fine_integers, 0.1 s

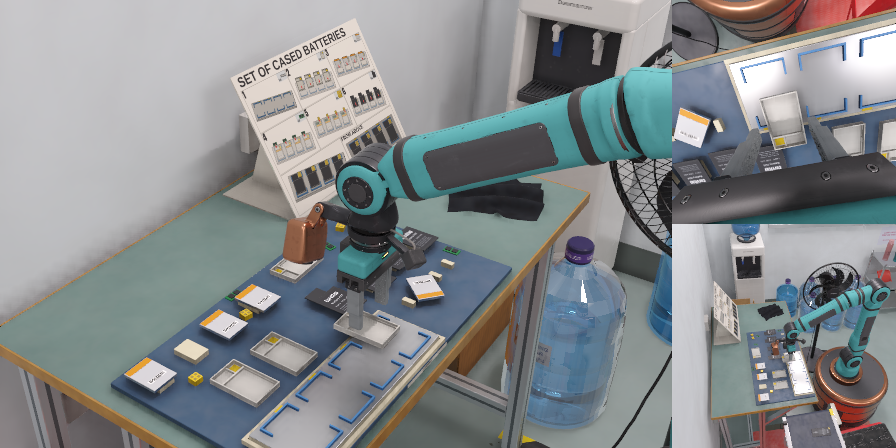R 553 19 73, 0 1 -100, 0 100 1, 64. Camera 34 904 863, 47 -71 -53, -84 -55 0
55317,1937,7327,-72,-31411,-81,6405

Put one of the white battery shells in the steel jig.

55551,1986,7359,-86,-31439,-97,6405
